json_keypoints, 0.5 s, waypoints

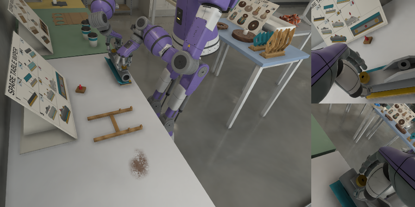R 322 -182 873, 0 0 -100, -90 -44 0, 40, tips 15 19 124, 23 74 125, 7 74 125, -10 41 66. L 320 -4 873, 0 0 -100, -95 -30 0, 39, tips 15 -20 124, 23 -74 125, 7 -73 125, -10 -41 66. Base. Camera 615 851 1428, -39 -64 -66, -90 43 11
{"right": {"points": [322.0, -182.3, 993.2, 348.8, -169.0, 873.2, 295.4, -195.3, 873.1], "thumb": [14.8, 19.3, 124.5], "index": [23.3, 73.9, 125.1], "middle": [6.5, 73.8, 125.1], "ring": [-10.1, 40.5, 65.7]}, "left": {"points": [319.0, -3.6, 993.3, 291.5, -13.1, 873.2, 347.6, 4.8, 873.4], "thumb": [14.9, -19.7, 124.3], "index": [23.5, -73.8, 125.4], "middle": [6.6, -73.4, 125.1], "ring": [-10.1, -40.5, 66.3]}, "base": [0.0, 0.0, 0.000]}

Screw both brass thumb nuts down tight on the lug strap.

{"right": {"points": [320.6, -182.7, 993.0, 336.3, -175.0, 873.1, 305.4, -190.5, 873.0], "thumb": [14.9, 32.7, 124.5], "index": [23.4, 61.6, 125.1], "middle": [6.5, 60.5, 125.2], "ring": [-10.1, 40.5, 65.8]}, "left": {"points": [318.3, -3.1, 993.2, 302.3, -8.3, 873.2, 334.8, 2.0, 873.3], "thumb": [15.0, -32.8, 124.3], "index": [23.5, -60.5, 125.4], "middle": [6.6, -60.2, 125.1], "ring": [-10.1, -40.5, 66.4]}, "base": [-0.1, 0.0, 0.000]}
